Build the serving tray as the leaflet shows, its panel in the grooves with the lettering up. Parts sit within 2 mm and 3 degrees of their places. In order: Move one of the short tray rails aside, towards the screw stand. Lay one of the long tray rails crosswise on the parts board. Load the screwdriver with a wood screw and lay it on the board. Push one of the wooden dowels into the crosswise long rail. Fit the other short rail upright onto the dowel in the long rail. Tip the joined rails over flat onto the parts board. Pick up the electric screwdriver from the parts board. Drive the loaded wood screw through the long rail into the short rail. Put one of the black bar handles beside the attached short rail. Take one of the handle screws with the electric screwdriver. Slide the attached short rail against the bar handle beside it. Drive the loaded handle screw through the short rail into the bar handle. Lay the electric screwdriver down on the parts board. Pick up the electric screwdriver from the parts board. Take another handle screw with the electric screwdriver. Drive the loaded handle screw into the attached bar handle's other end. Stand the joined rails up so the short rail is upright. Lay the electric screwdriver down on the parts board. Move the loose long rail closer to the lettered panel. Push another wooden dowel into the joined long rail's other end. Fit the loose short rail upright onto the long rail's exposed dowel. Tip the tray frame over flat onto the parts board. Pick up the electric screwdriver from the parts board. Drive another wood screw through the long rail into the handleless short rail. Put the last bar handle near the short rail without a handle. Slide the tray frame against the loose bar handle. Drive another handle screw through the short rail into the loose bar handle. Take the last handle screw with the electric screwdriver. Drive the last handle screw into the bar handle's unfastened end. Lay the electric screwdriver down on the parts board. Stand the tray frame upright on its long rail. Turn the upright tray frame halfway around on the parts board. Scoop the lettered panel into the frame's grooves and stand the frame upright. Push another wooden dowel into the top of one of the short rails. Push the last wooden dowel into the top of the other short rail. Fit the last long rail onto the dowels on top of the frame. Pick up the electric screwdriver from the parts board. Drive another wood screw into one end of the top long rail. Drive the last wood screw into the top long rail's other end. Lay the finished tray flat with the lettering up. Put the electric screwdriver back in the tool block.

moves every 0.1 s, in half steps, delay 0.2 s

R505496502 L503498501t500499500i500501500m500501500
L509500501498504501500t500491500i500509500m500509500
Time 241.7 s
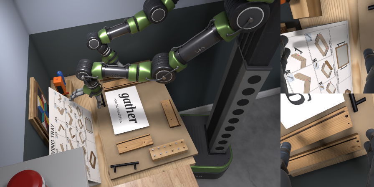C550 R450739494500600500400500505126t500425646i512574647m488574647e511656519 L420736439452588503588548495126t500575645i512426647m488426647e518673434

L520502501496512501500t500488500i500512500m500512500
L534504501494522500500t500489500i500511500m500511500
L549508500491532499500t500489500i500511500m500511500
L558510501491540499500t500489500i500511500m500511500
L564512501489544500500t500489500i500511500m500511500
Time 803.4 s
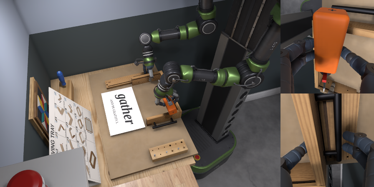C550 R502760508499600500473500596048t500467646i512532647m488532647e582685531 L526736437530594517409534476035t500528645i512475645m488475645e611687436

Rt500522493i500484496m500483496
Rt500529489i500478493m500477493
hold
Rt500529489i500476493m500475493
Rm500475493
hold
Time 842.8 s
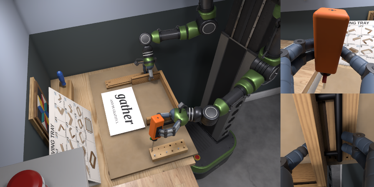C550 R502761508498600501473499596044t500470645i512531646m488532646e581685531 L509710381418499443443510582035t500528645i512475645m488475645e633686446

L498524482518486491500
L499534492
L501528497
L500516500
hold
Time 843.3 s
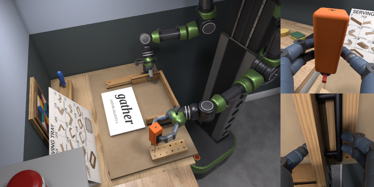C550 R502761508498600501473499596044t500470645i512531646m488532646e581685531 L508715377426514435434503575035t500528645i512475645m488475645e632686445

hold
hold
hold
hold
hold
L500500500
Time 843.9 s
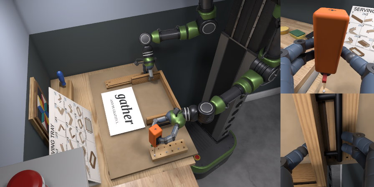C550 R502761508498600501473499596044t500470645i512531646m488532646e581685531 L508715377426514435434503575035t500528645i512475645m488475645e632686444

hold
hold
hold
hold
hold
L502504499
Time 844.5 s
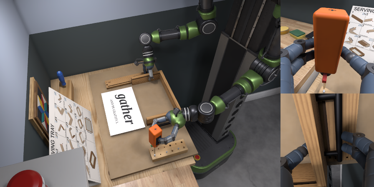C550 R502761508498600501473499596044t500470645i512531646m488532646e581685531 L508716376426514435434503575035t500528645i512475645m488475645e632686444

L502510499
L502514499
L500514500
hold
hold
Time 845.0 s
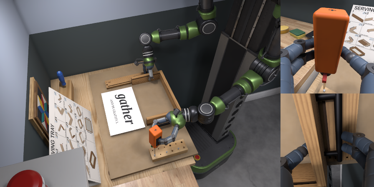C550 R502761508498600501473499596044t500470645i512531646m488532646e581685531 L508717376426514435434503575035t500528645i512475645m488475645e631687444

hold
hold
L501500502
L501502502
L501506502
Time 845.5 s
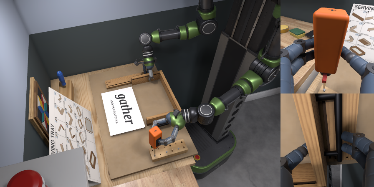C550 R502761508498600501473499596044t500470645i512531646m488532646e581685531 L508718376426514435434503575035t500528645i512475645m488475645e631687444

L500508500
hold
hold
hold
L502504499
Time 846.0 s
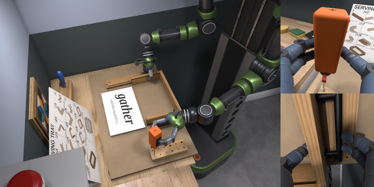C550 R502761508498600501473499596044t500470645i512531646m488532646e581685531 L508719376426514435434503575035t500528645i512475645m488475645e631687444

hold
hold
hold
L500500500
L501502502
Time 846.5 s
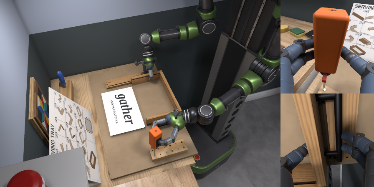C550 R502761508498600501472499596044t500470645i512531646m488532646e581685531 L508719376426514435434503575035t500528645i512475645m488475645e631687444

L501504502
L501506502
L501508502
hold
hold
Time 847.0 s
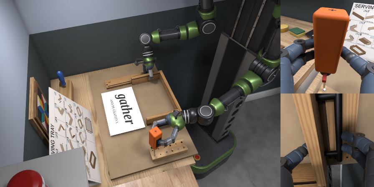C550 R502761508498600501473499596044t500470645i512531646m488532646e581685531 L508720376426514435434503575035t500528645i512475645m488475645e630687444

hold
L500492500
L502478499
L501460497
L501446497
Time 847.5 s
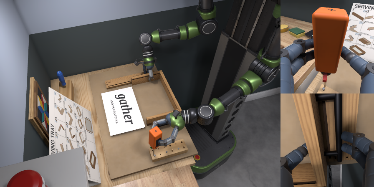C550 R502761508498600501472499596045t500470645i512531646m488532646e581685531 L508719377425514435434502575035t500528645i512475645m488475645e631687444

L500442500
L501446502
R504512499 L500462500
L500478500
R504510499
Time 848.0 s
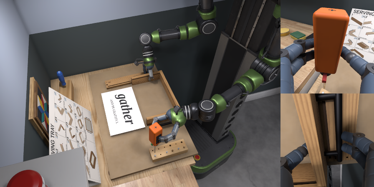C550 R502761508498600501473499596045t500470645i512531646m488532646e581685531 L508709376426515435434503575035t500528645i512475645m488475645e633686445

hold
hold
L501514502
L501528502
L501540502
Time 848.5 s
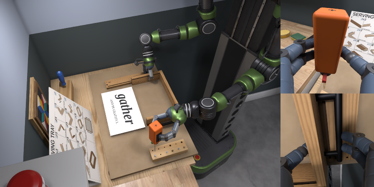C550 R502761508499600501473499596044t500470645i512531646m488532646e581685531 L508708376426514435434503575035t500528645i512475645m488475645e633686445

L499538503
L501528502
hold
L500504500
L500500500
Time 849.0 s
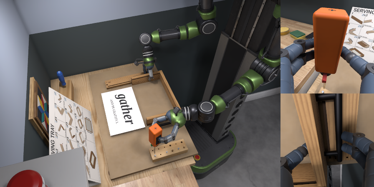C550 R502761508499600501473499596044t500470645i512531646m488532646e581685531 L508715377426514435434503575035t500528645i512475645m488475645e632686444

hold
hold
hold
hold
L500506500
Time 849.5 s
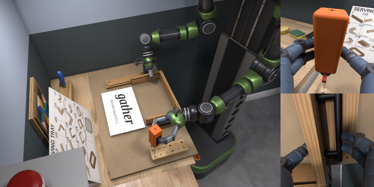C550 R502761508499600501473499596044t500470645i512531646m488532646e581685531 L508715377426514435434503575035t500528645i512475645m488475645e632686444

L500512500
L500516500
L500512500
L500508500
hold
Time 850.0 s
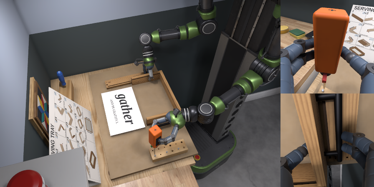C550 R502761508499600501473499596044t500470645i512531646m488532646e581685531 L508717376426514435434503575035t500528645i512475645m488475645e631687444

hold
hold
hold
L500502500
hold
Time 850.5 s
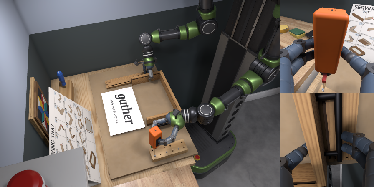C550 R502761508498600501473499596044t500470645i512531646m488532646e581685531 L508718376426514435434503575035t500528645i512475645m488475645e631687444

L500504500
hold
L502506499
hold
L502504499
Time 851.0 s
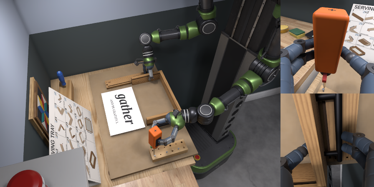C550 R502761508498600501473499596044t500470645i512531646m488532646e581685531 L508718376426514435434503575035t500528645i512475645m488475645e631687444

hold
hold
hold
L498498501
L501500502
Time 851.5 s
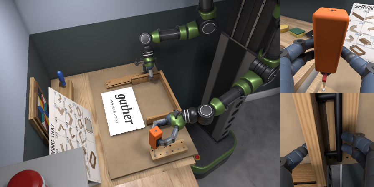C550 R502761508499600501472499596044t500470645i512531646m488532646e581685531 L508719376426514435434503575035t500528645i512475645m488475645e631687444

L501504502
L501506502
L500508500
L500508500
hold
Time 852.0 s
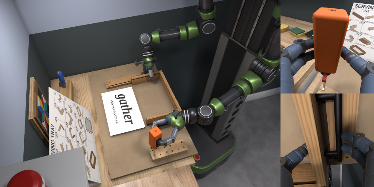C550 R502761508499600501473499596044t500470645i512531646m488532646e581685531 L508720376426514435434503575035t500528645i512475645m488475645e630687444

hold
hold
L501484502
L501470502
L500454500
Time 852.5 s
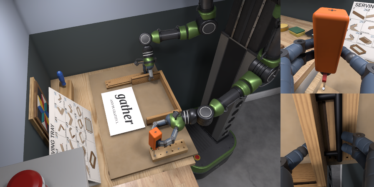C550 R502761508499600501473499596044t500470645i512531646m488532646e581685531 L508721376426514435434503575035t500528645i512475645m488475645e630687444

L502446499
L502444499
L503448501
L501462502
hold
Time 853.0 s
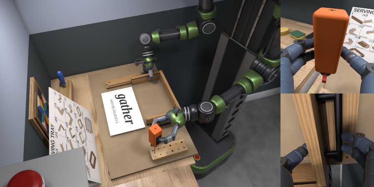C550 R502761508499600501473499596044t500470645i512531646m488532646e581685531 L508712376426514435434503575035t500528645i512475645m488475645e632686445

hold
hold
hold
L500514500
L500528500
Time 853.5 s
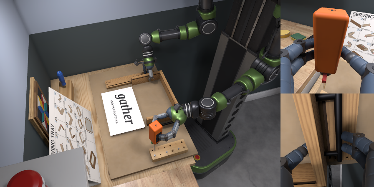C550 R502761508499600501473499596044t500470645i512531646m488532646e581685531 L508708376426514435434503575035t500528645i512475645m488475645e633686445

L499538498
L497538499
L500526500
L501514502
hold
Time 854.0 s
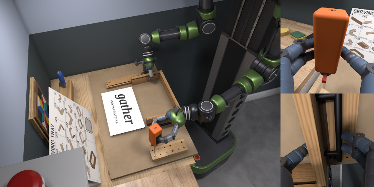C550 R502761508499600501473499596044t500470645i512531646m488532646e581685531 L507714376426514435434503575035t500528645i512475645m488475645e631687444

hold
hold
hold
hold
hold
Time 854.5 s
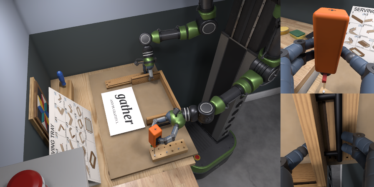C550 R502761508499600501473499596044t500470645i512531646m488532646e581685531 L508715376426514435434503575035t500528645i512475645m488475645e631687444

L503502503
L506504504
L506504504
hold
L503498501
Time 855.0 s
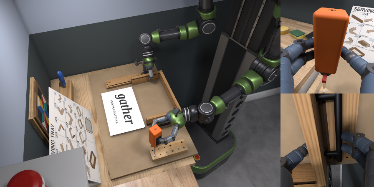C550 R502761508499600501473499596044t500470645i512531646m488532646e581685531 L508716377426514435434503575035t500528645i512475645m488475645e632686445

hold
hold
hold
hold
hold
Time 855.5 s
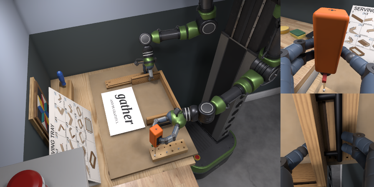C550 R502761508499600501473499596044t500470645i512531646m488532646e581685531 L508716377426514435434503575035t500528645i512475645m488475645e632686445

L500504500
L500510500
L500512500
L500510500
L500506500
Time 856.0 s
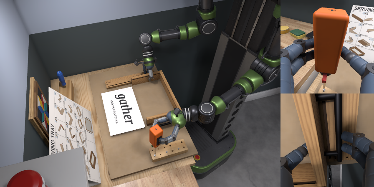C550 R502761508499600501473499596044t500470645i512531646m488532646e581685531 L508717377426514435434503575035t500528645i512475645m488475645e632686444

hold
hold
hold
hold
L501502502
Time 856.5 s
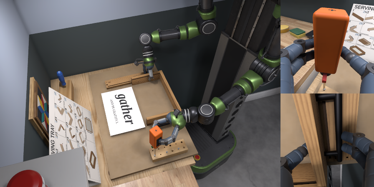C550 R502761508499600501473499596044t500470645i512531646m488532646e581685531 L508718377426514435434503575035t500528645i512475645m488475645e631687444

L501504502
L501506502
L502508499
hold
L502506499
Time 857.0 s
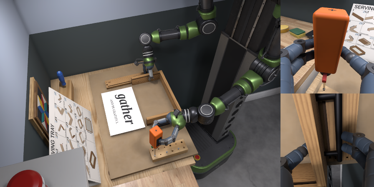C550 R502761508498600501473499596044t500470645i512531646m488532646e581685531 L508719377426514435434503575035t500528645i512475645m488475645e631686444

hold
hold
hold
hold
hold
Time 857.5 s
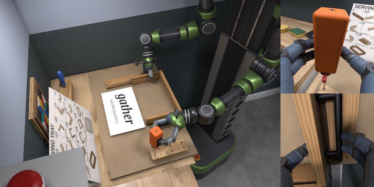C550 R502761508498600501473499596044t500470645i512531646m488532646e581685531 L509719377426514435434503575035t500528645i512475645m488475645e631687444

hold
L500504500
hold
hold
hold
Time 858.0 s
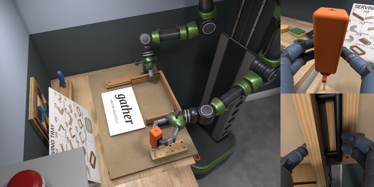C550 R502761508498600501473499596044t500470645i512531646m488532646e581685531 L509719377426514435434503575035t500528645i512475645m488475645e631687444

hold
L500490500
L500476500
L500456500
L500444500
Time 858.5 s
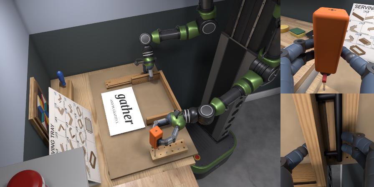C550 R502761508498600501472499596044t500470645i512531646m488532646e581685531 L509719377426514435434503575035t500528645i512475645m488475645e631687444

L501440502
L501446502
L500462500
L500480500
hold
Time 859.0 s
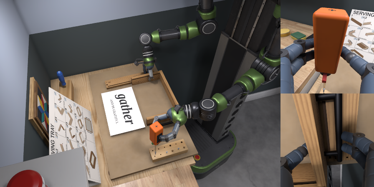C550 R502761508498600501473499596044t500470645i512531646m488532646e581685531 L509708377426514435434503575035t500528645i512475645m488475645e633686446

hold
hold
R503502501t500531489i500471491m500469490
R504502501t500535486i500468489m500466488
Ri500467488
Rt500528491i500475493m500474492
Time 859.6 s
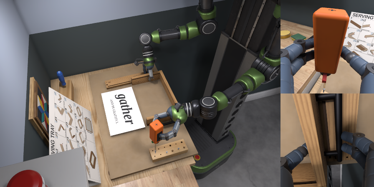C550 R502760508499600501472499596044t500470645i512531646m488531646e581685531 L508707376426514435434503575035t500528645i512475645m488475645e633686446

Rt500510498i500491498m500491498
Rt500499500i500501500m500501500
Rt500498500i500502500m500502500
Rt500497500i500503500m500503500
Rt500496500i500503500m500503500
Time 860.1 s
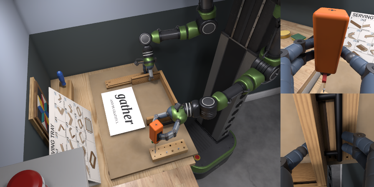C550 R502760508499600501472499596048t500468645i512533646m488534646e582685531 L508707376426514435434503575035t500528645i512475645m488475645e633686446

Rt500492500i500506500m500506500
Ri500506501m500506501
Rt500496501i500506501m500507501
Ri500505501
Rm500505501
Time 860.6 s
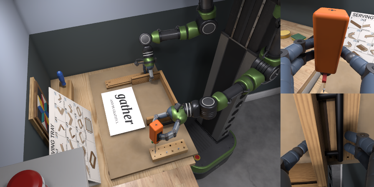C550 R502761508499600500473499596062t500460645i512539647m488539646e582685531 L508707376426514435434503575035t500528645i512475645m488475645e633686446

Ri500504500
Ri500503500
hold
Ri500502500
hold
Ri500501500
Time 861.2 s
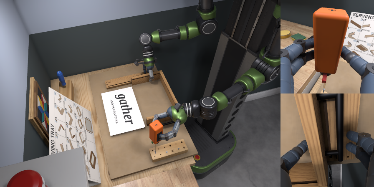C550 R502761508499600501473499596064t500460646i512541647m488541647e582685531 L508707376426514435434503575035t500528645i512475645m488475645e633686446

R501496502t500508500i500493500m500493500
R498484501t500512500i500488500m500488500
R492476496500500500500t500512500i500488500
R484478491503500501500t500511500i500488500m500488500
R475488483504500501500t500503499i500498500m500498500 L503496501
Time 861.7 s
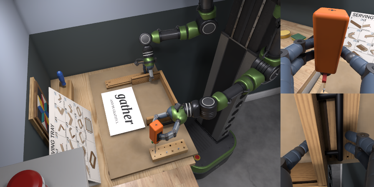C550 R502759508499600500473499596049t500468646i512534647m488534647e582685532 L508707376426514435434503575035t500528645i512475645m488475645e633686446

R470496481507500502500t500514495i500492497m500492497
R465498480507500502500t500526488i500483494m500483494
R465498480507500502500t500535482i500474490m500474490
R466498482507500502500t500528484i500480492
R468498482t500522490i500481494m500481494
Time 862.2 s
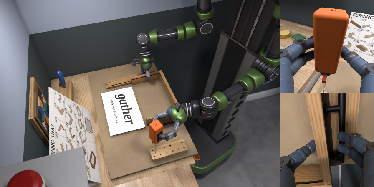C550 R497758504499600504472495596016t500485641i512518643m488518643e576686532 L508707376426514435434503575035t500528645i512475645m488475645e633686446

R473498484504500501500t500515494i500486496m500485496
R481498488t500510498i500491498m500489498
Rt500504500i500495499m500493499
Rt500499502i500499501m500498500
Rt500493504i500504502m500502501
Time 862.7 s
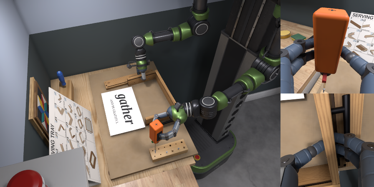C550 R491757502499600509472491596010t500490640i512516644m488518644e570687532 L508707377426514435434503575035t500528645i512475645m488475645e633686446

Rt500492503i500505501m500503501
Rm500503501
Rt500493501i500503501m500502501
Rt500495501
Rt500496501
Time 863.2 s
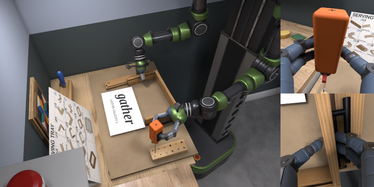C550 R490758501498600508472492596022t500482644i512521646m488521646e570687532 L508707376426514435434503575035t500528645i512475645m488475645e633686446

hold
hold
L501498504496502501500
L500498506491506503500
L502498506491506503500
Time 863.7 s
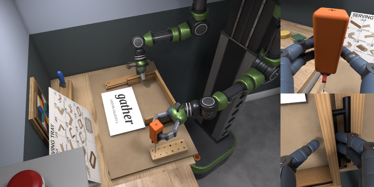C550 R491758501498600508472492596028t500477645i512522647m488522647e570687532 L508707376425514435435503576035t500528645i512475645m488475645e633686446

hold
L503498503496502501500
hold
hold
hold
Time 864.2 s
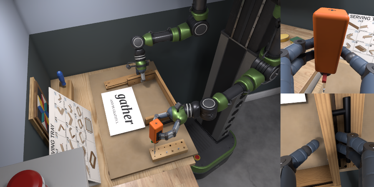C550 R491757501498600508472492596028t500477645i512522647m488522647e570687532 L508707377424510436437506577035t500528645i512475645m488475645e633686446

R489498498500496500500
R475496496501492502500
R466496495501490502500
R466496495501488502500
R477496495
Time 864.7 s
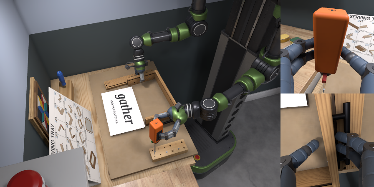C550 R487757500497600509469491595028t500477645i512522647m488522647e567687531 L508707377423510436437506577035t500528645i512475645m488475645e633686446

R489496498
hold
hold
hold
hold
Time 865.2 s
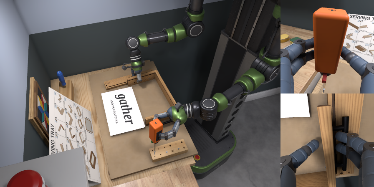C550 R484757500497600509466491594028t500477645i512522647m488522647e563687531 L508707377423510436437506577035t500528645i512475645m488475645e633686446

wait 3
R503500501
hold
hold
Rt500505500i500495500m500495500
R501500502
Rt500505500i500495500m500495500
Rt500505500i500495500m500495500
